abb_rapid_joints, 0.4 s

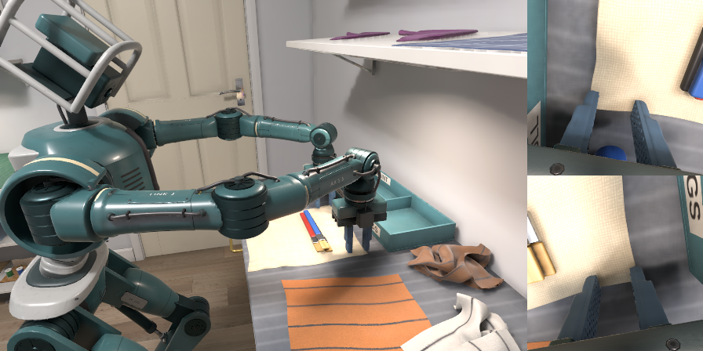R joints 89 14 -92 48 91 -87 -57, 618 -137 23, 1 1 -100, 100 0 1, 29. L joints 90 10 -95 47 93 -86 -52, 610 98 19, 0 0 -100, -100 -1 0, 32. Torso joints 271. Base. Camera 345 -774 498, 9 92 -39, 99 -13 -7
T_ROB_R: MoveAbsJ [89.3,14.5,-91.9,47.7,91.2,-87.4,-56.7], vmax, fine, tool0;
T_ROB_R: g_MoveTo 29.5;
T_ROB_L: MoveAbsJ [90.1,10.0,-94.7,47.3,93.1,-86.3,-52.4], vmax, fine, tool0;
T_ROB_L: g_MoveTo 32.3;
Set_torso [270.5];
Set_base [0.0,0.0,0.0];

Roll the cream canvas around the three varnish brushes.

T_ROB_R: MoveAbsJ [88.4,14.4,-91.9,47.5,90.7,-86.6,-56.8], vmax, fine, tool0;
T_ROB_L: MoveAbsJ [89.2,9.6,-94.8,46.5,92.8,-85.9,-52.8], vmax, fine, tool0;
Set_base [0.0,0.1,0.0];
